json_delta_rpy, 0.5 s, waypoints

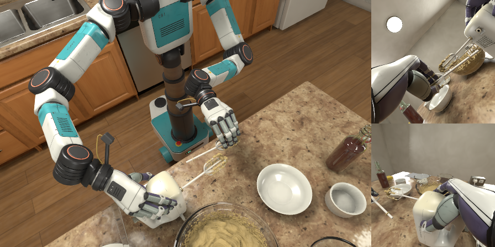R 631 -375 155, 13 65 -75, 98 5 20, 79, tips 15 2 122, 21 98 121, 4 93 123, -12 92 120, -28 92 103. L 606 -149 135, 75 -3 -66, -63 24 -74, 11, tips 16 -34 121, 22 -61 122, 4 -60 123, -12 -57 120, -28 -58 108. Camera 861 -389 726, -53 25 -81, 54 83 -9

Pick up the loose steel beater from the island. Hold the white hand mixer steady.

{"right": {"position": {"x": 0.8, "y": 0.5, "z": -0.7}, "rotation": {"roll": 0.0, "pitch": -0.2, "yaw": -0.1}, "grip": 0.69, "thumb": {"thumb_x": 0.2, "thumb_y": 32.0, "thumb_z": -4.0}, "index": {"index_x": -0.8, "index_y": -13.4, "index_z": 2.6}, "middle": {"middle_x": 0.3, "middle_y": -10.4, "middle_z": 0.0}, "ring": {"ring_x": -0.1, "ring_y": 0.4, "ring_z": 0.1}, "little": {"little_x": 0.0, "little_y": 0.6, "little_z": -0.3}}, "left": {"position": {"x": -6.2, "y": -32.7, "z": 6.7}, "rotation": {"roll": -8.3, "pitch": -2.0, "yaw": 12.7}, "grip": 0.00, "thumb": {"thumb_x": 3.0, "thumb_y": -25.0, "thumb_z": -11.0}, "index": {"index_x": -2.0, "index_y": 16.0, "index_z": -5.0}, "middle": {"middle_x": 0.4, "middle_y": 9.8, "middle_z": -4.2}, "ring": {"ring_x": 0.0, "ring_y": 4.0, "ring_z": -1.0}, "little": {"little_x": 0.1, "little_y": -0.5, "little_z": 0.1}}}
